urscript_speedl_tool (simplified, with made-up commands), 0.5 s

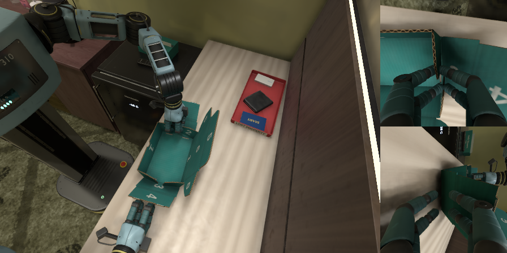R -109 626 105, 22 40 89, 10 -91 39, 17, tips 19 -17 131, 19 17 131, -19 17 131, -19 -17 131. L -23 624 391, 9 99 -8, 27 5 96, 0, tips 19 -2 125, 19 -15 128, -19 -7 127, -19 7 127. Base. Camera 1534, 4 84 54, 100 -4 0

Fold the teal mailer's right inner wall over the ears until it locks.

right: speedl(in_tool([-0.001, 0.047, 0.059, 0.01, 0.01, 0.01]), a=5)
right: rq_move(118)
right: set_thumb([0.000, -0.038, 0.000])
right: set_index([0.000, 0.037, 0.000])
right: set_middle([0.000, 0.038, 0.000])
right: set_ring([0.000, -0.038, 0.000])
left: speedl(in_tool([0.001, -0.010, 0.011, 0.00, 0.00, 0.00]), a=5)
left: rq_move(255)
left: set_thumb([0.000, 0.000, 0.000])
left: set_index([0.000, 0.000, 0.000])
left: set_middle([0.000, 0.000, 0.000])
left: set_ring([0.000, 0.000, 0.000])
set_base([0.000, 0.000, 0.000])
